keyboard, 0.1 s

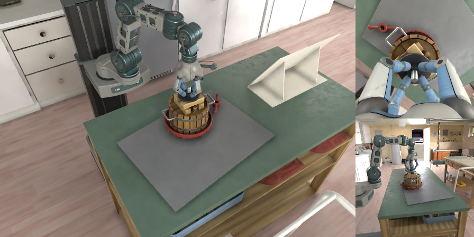R 37 763 910, 0 100 0, -82 0 -58, 32, tips 0 -26 154, 25 0 154, 0 25 154, -25 0 154. Base. Camera 1832, -1 71 70, 100 1 0

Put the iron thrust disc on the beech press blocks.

> r6 z21 thumb 0 -4 0 index 4 0 0 middle 0 5 0 ring -4 0 0
